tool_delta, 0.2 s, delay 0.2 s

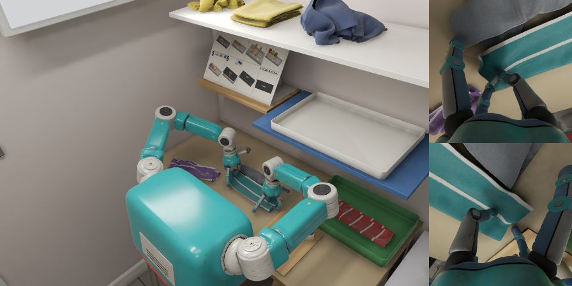R 152 1139 1083, -3 100 5, 54 6 -84, 41, tips 0 -15 123, 96 0 108, 0 39 123, -95 0 110. L 0 1114 1253, 9 100 -4, 90 -10 -42, 0, tips 0 1 124, 75 0 122, 0 -12 125, -75 0 122. Base. Camera 1153, -5 59 80, 100 8 0

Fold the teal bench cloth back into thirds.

R500494506502500500495t500508500i500500500m500503501r499500499 L501500500500500500499t500480486i500500500m500529480r499500500 B500500500
